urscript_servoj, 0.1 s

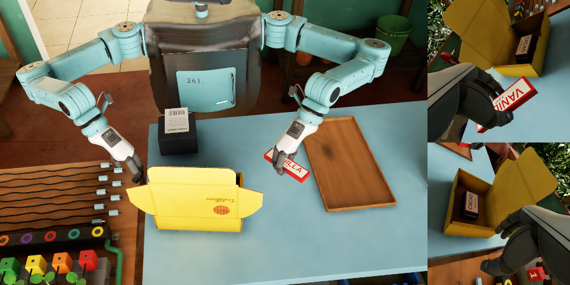R joints 98 58 -70 104 94 -70 -2, 538 -227 1011, 0 0 -100, 67 74 0, 57, tips 15 11 124, 21 83 126, 4 83 125. L joints 101 56 -78 107 90 -65 5, 536 193 989, 0 1 -100, -68 74 1, 31, tips 15 -24 124, 22 -69 126, 4 -71 125. Torso joints 225. Base. Camera 1199 -13 1796, -68 2 -73, 7 100 -4
servoj([1.7121, 1.0206, -1.2145, 1.8146, 1.6392, -1.2283, -0.0424]) # right
rq_move(105) # right
set_thumb([0.015, 0.011, 0.124]) # right
set_index([0.021, 0.083, 0.126]) # right
set_middle([0.004, 0.083, 0.125]) # right
servoj([1.7678, 0.9718, -1.3595, 1.8685, 1.5737, -1.1351, 0.0813]) # left
rq_move(172) # left
set_thumb([0.015, -0.024, 0.124]) # left
set_index([0.022, -0.069, 0.126]) # left
set_middle([0.004, -0.071, 0.125]) # left
set_torso([0.225])
set_base([0.000, 0.000, 0.0000])

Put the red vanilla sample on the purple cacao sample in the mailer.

servoj([1.7102, 1.0213, -1.2147, 1.8139, 1.6395, -1.2265, -0.0441]) # right
set_thumb([0.015, 0.012, 0.124]) # right
set_middle([0.004, 0.082, 0.125]) # right
servoj([1.8220, 0.8002, -1.4196, 1.9206, 1.3059, -1.1988, 0.6240]) # left
rq_move(211) # left
set_thumb([0.016, -0.033, 0.122]) # left
set_index([0.021, -0.062, 0.124]) # left
set_middle([0.004, -0.068, 0.125]) # left
